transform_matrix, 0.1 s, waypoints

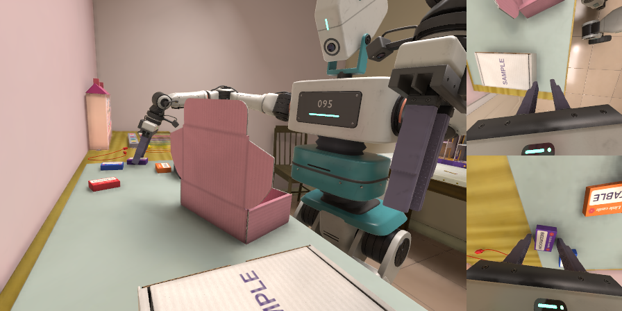R 535 -578 829, 33 -16 -93, 45 89 0, 68. L 438 330 972, 17 0 -98, -98 0 -17, 32. Base. Camera 767 433 1072, -56 -80 -21, -82 56 6
right matrix: -0.831 0.446 0.331 0.535 0.415 0.895 -0.165 -0.578 -0.370 0.001 -0.929 0.829; gripper: 0.068
left matrix: 0.001 -0.985 0.173 0.438 -1.000 0.000 0.004 0.330 -0.004 -0.173 -0.985 0.972; gripper: 0.032
base: 0.000 0.000 0.000

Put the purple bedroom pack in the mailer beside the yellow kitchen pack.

right matrix: -0.823 0.460 0.333 0.537 0.427 0.888 -0.171 -0.579 -0.374 0.001 -0.927 0.826
left matrix: 0.001 -0.985 0.173 0.438 -1.000 0.000 0.004 0.331 -0.003 -0.173 -0.985 0.971
